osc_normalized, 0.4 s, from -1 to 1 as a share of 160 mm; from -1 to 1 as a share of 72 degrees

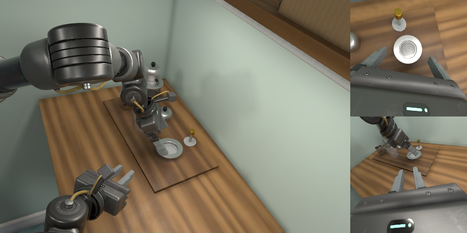R 475 199 138, 27 89 -36, 96 -29 0, 24. L 549 413 71, 48 9 -87, 17 -99 0, 110. Camera 587 -217 710, -2 76 -65, 98 13 13

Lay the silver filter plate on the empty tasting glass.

[0.000, 0.000, 0.000, 0.000, 0.000, 0.000, 0.56, 0.053, 0.016, -0.134, -0.005, 0.005, 0.000, -1.00]
